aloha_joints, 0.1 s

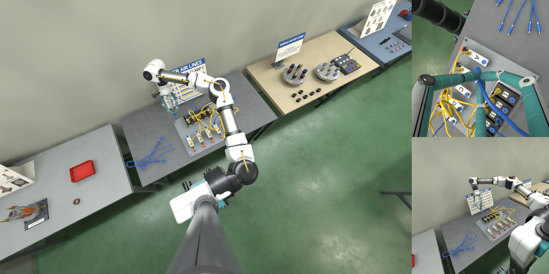R joints 100 18 -96 69 122 -105 58, 565 -69 311, -45 4 -89, 89 -6 -45, 2, tips 0 -9 199, 5 3 200, -6 4 200. Torso joints 499. Base. Head -28 69. Camera 28 -31 1138, 32 -17 -93, -46 -89 0
[1.745, 0.319, -1.679, 1.206, 2.132, -1.836, 1.004, 0.01, 0.000, -0.009, 0.199, 0.005, 0.003, 0.200, -0.006, 0.004, 0.200, 0.499, 0.000, 0.000, 0.000, -0.482, 1.200]

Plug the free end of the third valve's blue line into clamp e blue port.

[1.783, 0.371, -1.681, 1.165, 2.071, -1.877, 0.878, 0.08, 0.000, 0.007, 0.193, -0.014, -0.008, 0.190, 0.014, -0.008, 0.191, 0.500, 0.000, 0.000, 0.000, -0.482, 1.200]
